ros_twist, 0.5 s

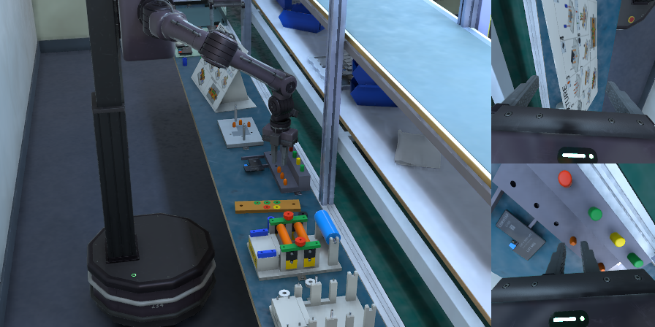R 437 -385 63, 0 0 -100, 77 -64 0, 24. L 391 347 316, 0 0 -100, -100 8 0, 110. Base. Camera -97 -2500 1238, 17 86 -48, 98 -19 0

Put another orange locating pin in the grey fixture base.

right_twist: {linear: {x: 0.000, y: 0.002, z: -0.055}, angular: {x: 0.00, y: -0.02, z: 0.00}}
right_gripper: {position: 0.000}
left_twist: {linear: {x: 0.000, y: 0.000, z: 0.000}, angular: {x: 0.00, y: 0.00, z: 0.00}}
left_gripper: {position: 0.110}
cmd_vel: {linear: {x: 0.000, y: 0.000}, angular: {z: 0.000}}
